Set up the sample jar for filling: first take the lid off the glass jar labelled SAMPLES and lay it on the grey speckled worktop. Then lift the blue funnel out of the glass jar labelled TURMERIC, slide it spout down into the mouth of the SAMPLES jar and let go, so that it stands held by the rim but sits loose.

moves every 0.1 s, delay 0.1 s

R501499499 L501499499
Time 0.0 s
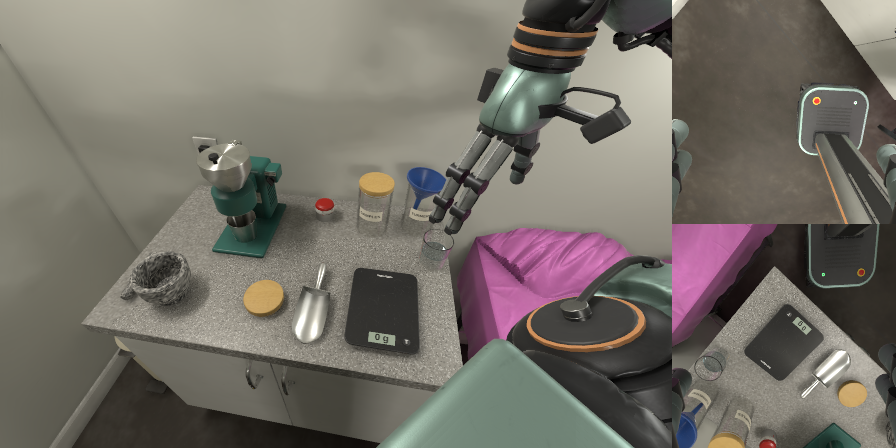C543 R543553322500600500419500442126t500425646i512574647m488574647e611532304 L393585233500600500581500558126t500575645i512426647m488426647e389512155

R501499500
R500498503501500501500
R498496508502500503500
R497493515504500506500
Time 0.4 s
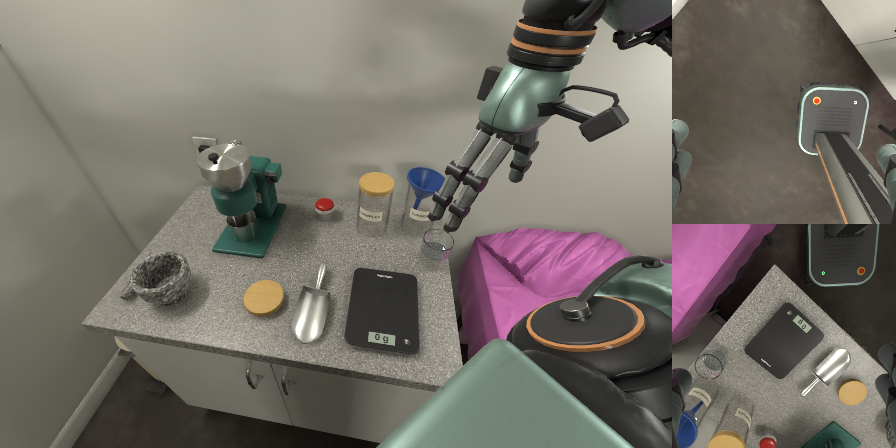C543 R543553324498600501419499442126t500425646i512574647m488574647e611532304 L393585233500600500581500558126t500575645i512426647m488426647e389511155

R496490522505500508500
R495488529506500509500
R496486536508500511500
R497484541509500512500
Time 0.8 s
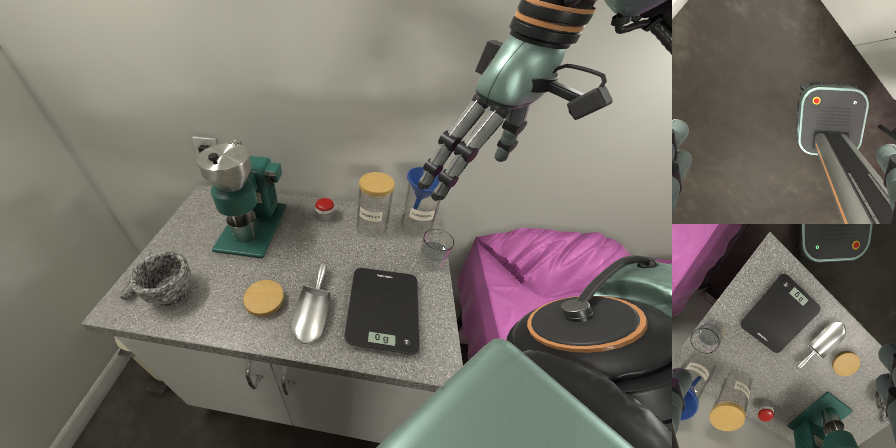C543 R541548336485599509419494442126t500425646i512574647m488574647e609538309 L393585233500600500581500558126t500575645i512426647m488426647e389511155

R497483547509501513500
R500483552510503513500e491515515
R503484554510503513500e483528526
R505487559510504513500e480528527
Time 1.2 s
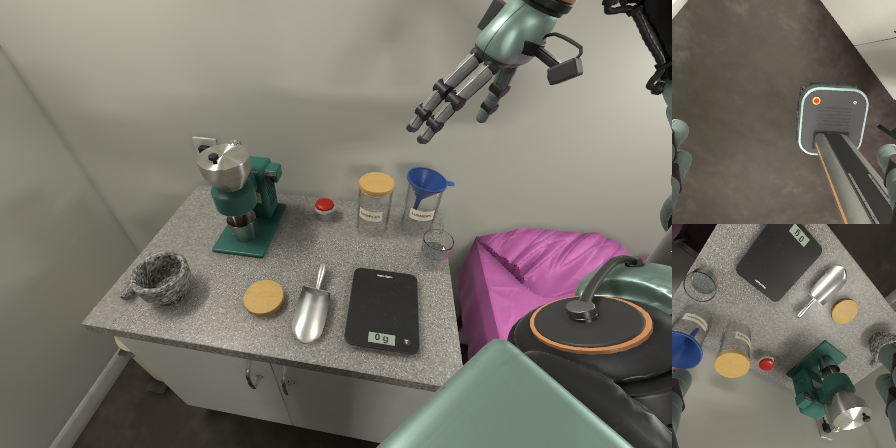C543 R540541357467592522420485442126t500425646i512574647m488574647e605546317 L393585233500600500581500558126t500575645i512426647m488426647e389511155

R508491563509506512500e480522522
R510496564508506510500e478522523
R511503564506506509500
R510511564504507507500 L500500498
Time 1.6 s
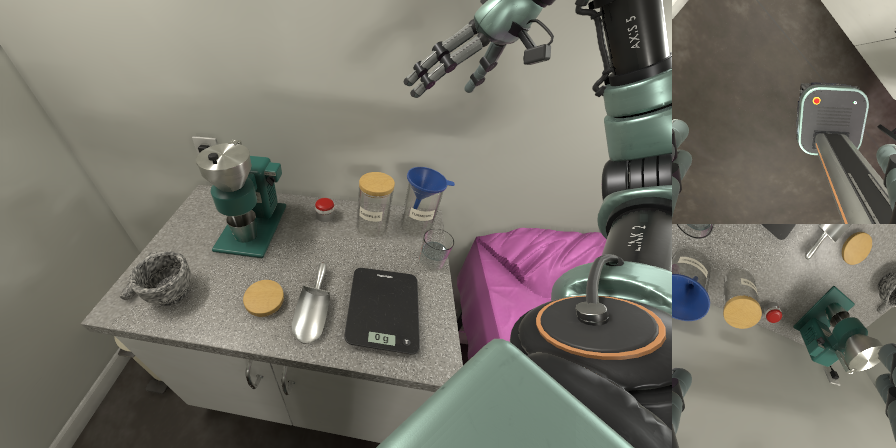C543 R544540384456583533418478447126t500425646i512574647m488574647e596555326 L393584233500600500581500558126t500575645i512426647m488426647e389512155

R509520561503507504500
R506528557501506502500
R503536552499505499500
R498542546497504497500
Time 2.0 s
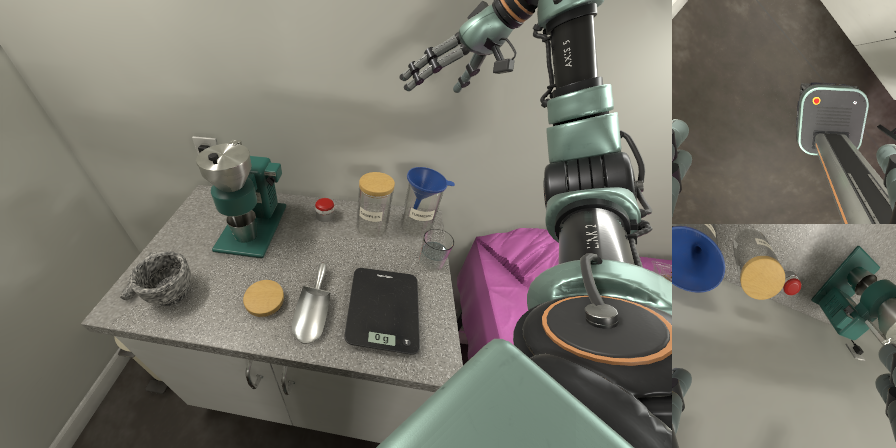C543 R547554411456582537415475454126t500425646i512574647m488574647e582562334 L393585233500600500581500558126t500575645i512426647m488426647e389512154

R493547539495503495500
R488551532494501494500
R484552525493498492500
R481551517493497491500
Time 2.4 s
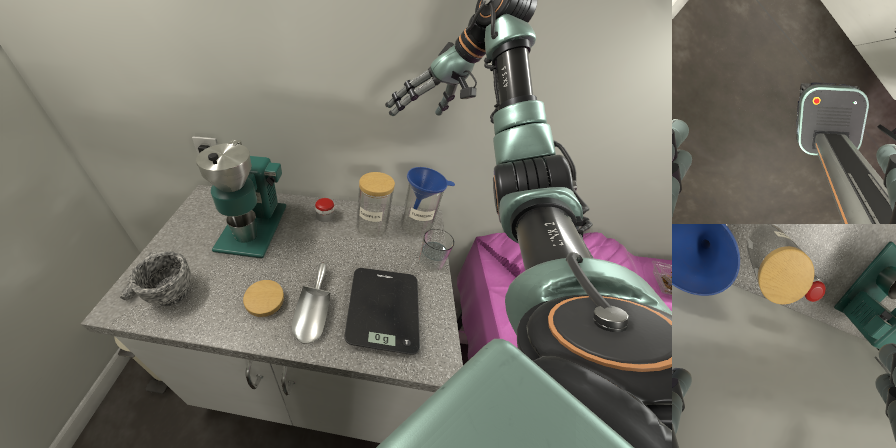C543 R543572423462588529413477456126t500425646i512574647m488574647e567566340 L393585233500600500581500558126t500575645i512426647m488426647e389512154

R478548510493495490500
R478544505493494490500
R478541501493493490500
R480535497493493491500
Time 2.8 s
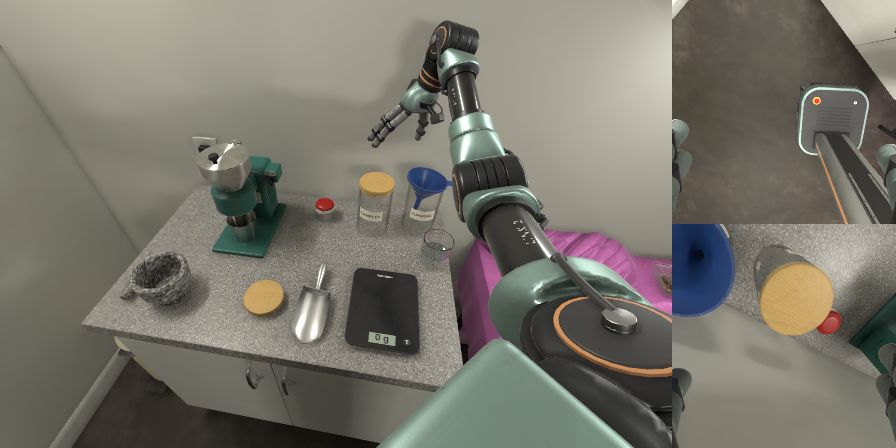C543 R535592426473595517414484451126t500425646i512574647m488574647e554567343 L393585233500600500581500558126t500575645i512426647m488426647e389512154

R481530494494493491500
R484524494495494492500
R487520494496494494500
R490514494497495496500
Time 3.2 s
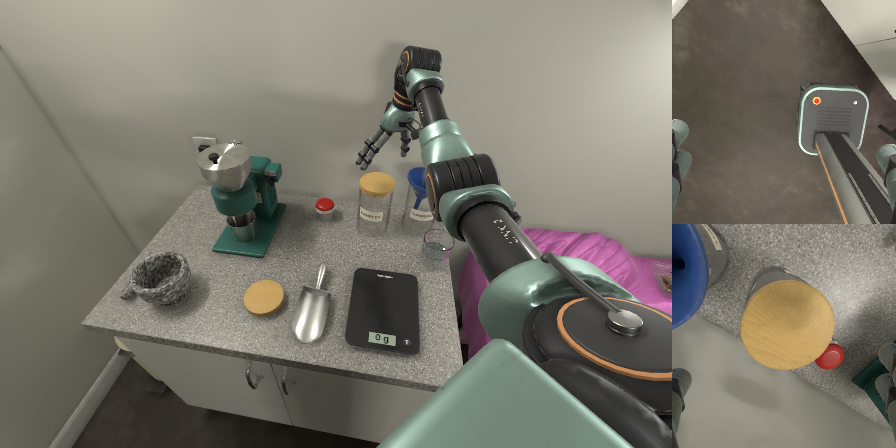C543 R528603424482598507418489444126t500425646i512574647m488574647e545567344 L393585233500600500581500558126t500575645i512426647m488426647e390512154

R493509495498497497500
R497504496499498498500
hold
hold
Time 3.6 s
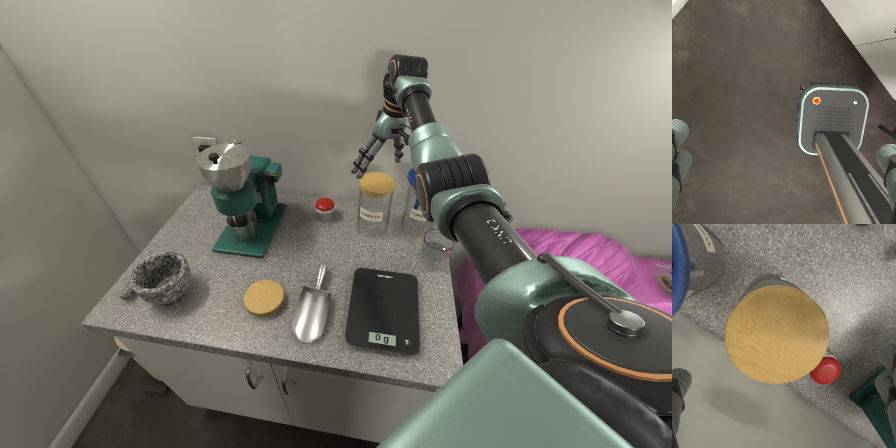C543 R526606423485599504420490441126t500425646i512574647m488574647e543568344 L393585233500600500581500558126t500575645i512426647m488426647e389512154

hold
hold
hold
R501498497
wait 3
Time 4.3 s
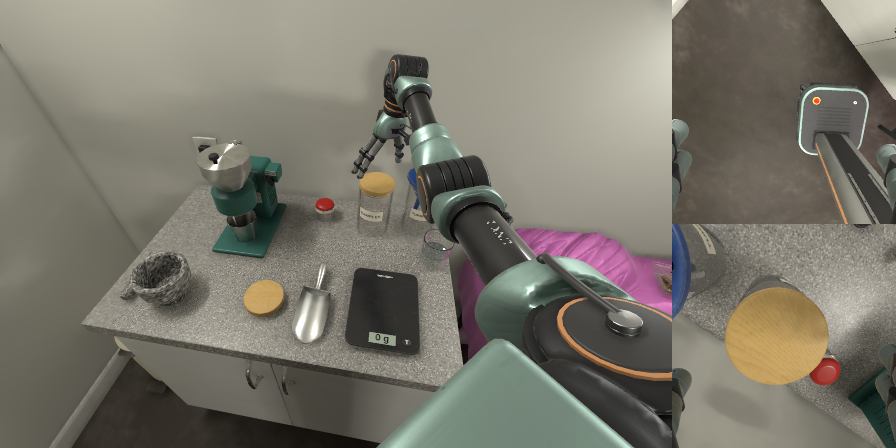C543 R526606423485599504420490441126t500425646i512574647m488574647e543568343 L393585233500600500581500558126t500575645i512426647m488426647e389512154

R500510498
R500522497500500499500
R501527497499500499500
R501523498
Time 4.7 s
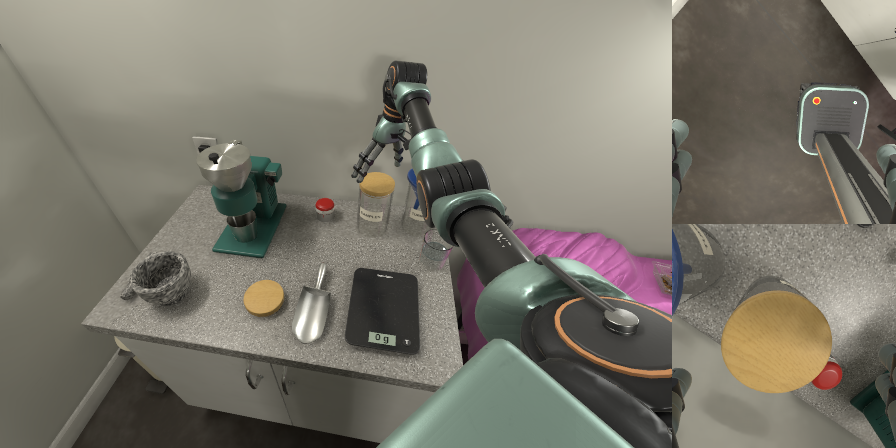C543 R526612422486599504420491441126t500425646i512574647m488574647e544572343 L393585233500600500581500558126t500575645i512426647m488426647e389512154

R501518498
R500513498
R500505498
R500501498
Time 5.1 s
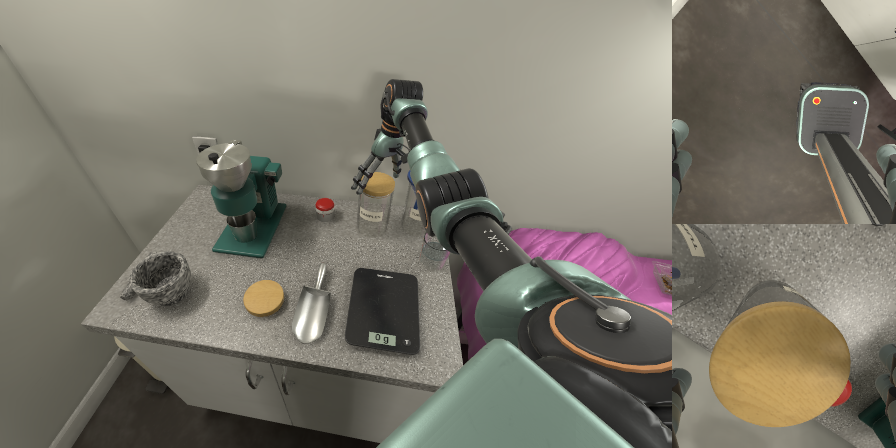C543 R526619422486599503420490441126t500425646i512574647m488574647e544574342 L393585233500600500581500558126t500575645i512426647m488426647e389512154

hold
hold
R500500498t500508500i500492500m500492500
Rt500512500i500488500m500488500
Rt500511500i500489500m500489500
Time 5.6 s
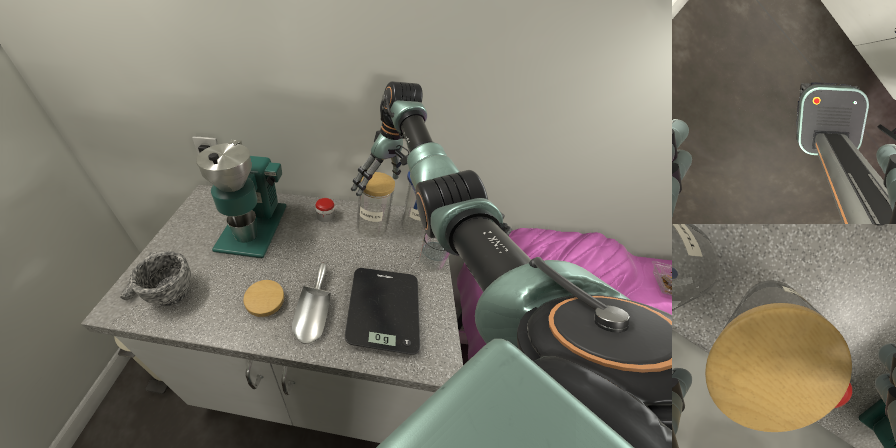C543 R526620422486599504419491441123t500429646i512569647m488569647e544575342 L393585233500600500581500558126t500575645i512426647m488426647e389512154

R501499499t500509499i500490499m500490499
Rt500507500i500489500m500489500
Rt500506500i500489500m500489500
Rt500504500i500495500m500495500
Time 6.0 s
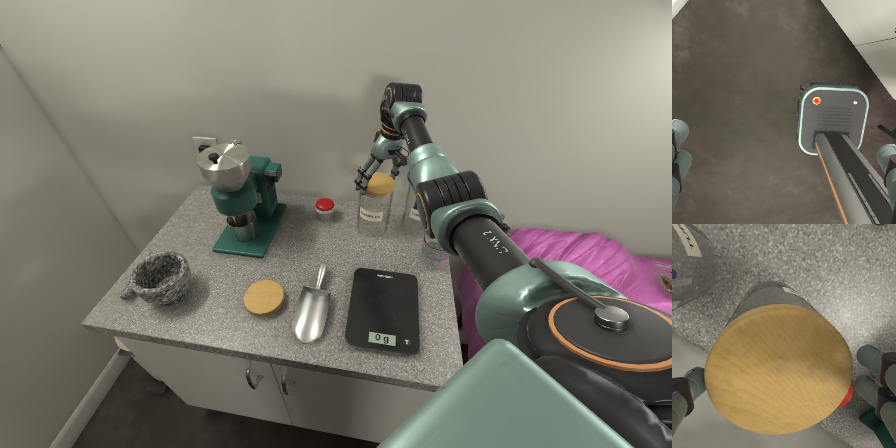C543 R526620422486599503420490441097t500441646i512555647m488555647e544575342 L393585233500600500581500558126t500575645i512426647m488426647e389512154

Rt500496500i500501500m500500499
Rt500502501i500497500m500496500
Rt500509502i500492501m500491501
Rt500514502i500488501m500488501
Rt500513501
R501494499t500516500i500486500m500486500
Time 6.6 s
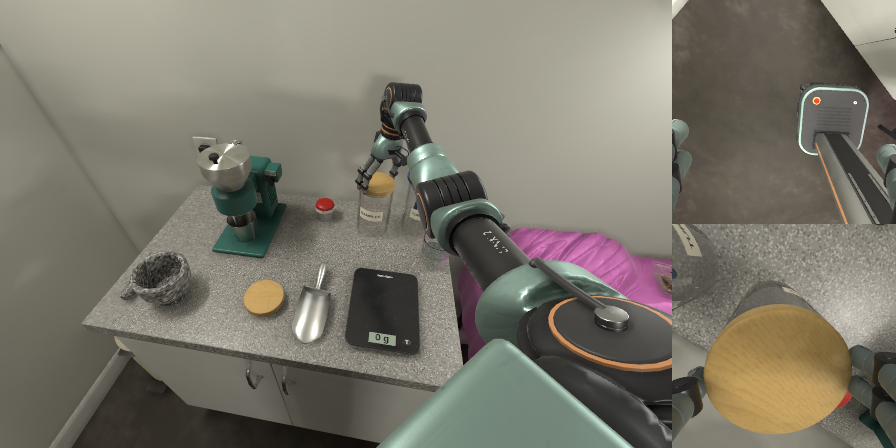C543 R526620422486599504420491441094t500441646i512551647m488552647e544575342 L393585233500600500581500558126t500575645i512426647m488426647e389512154

R500488499m500486500
R500478499
R501475498
R501481498
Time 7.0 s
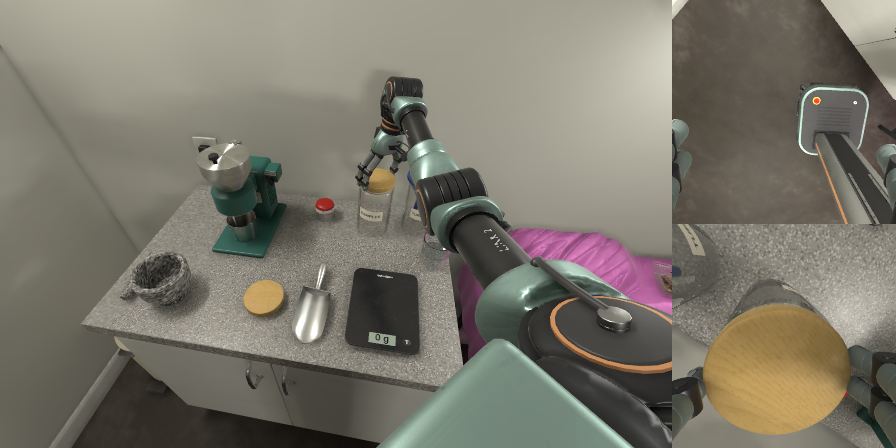C543 R526614422486599504420490441093t500441646i512551647m488552647e544572342 L393585233500600500581500558126t500575645i512426647m488426647e389512154

hold
hold
hold
hold
